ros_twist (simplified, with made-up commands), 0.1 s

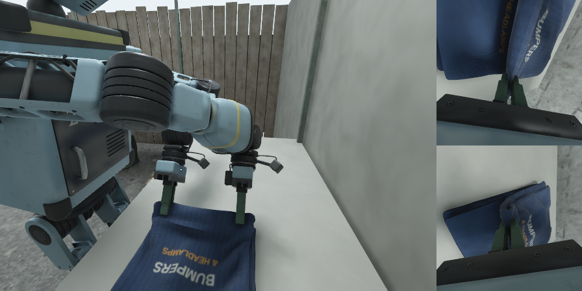R 492 -92 127, 1 -60 -80, 0 -80 60, 8. L 299 -94 128, 0 -60 -80, 1 -80 60, 8. Base. Camera 502 -466 481, -16 91 -39, 99 17 0

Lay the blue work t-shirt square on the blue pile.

right_twist: {linear: {x: -0.013, y: 0.073, z: -0.071}, angular: {x: 0.12, y: -0.10, z: 0.08}}
right_gripper: {position: 0.005}
left_twist: {linear: {x: -0.005, y: 0.077, z: -0.062}, angular: {x: 0.13, y: 0.00, z: 0.01}}
left_gripper: {position: 0.005}
cmd_vel: {linear: {x: 0.000, y: 0.000}, angular: {z: 0.00}}
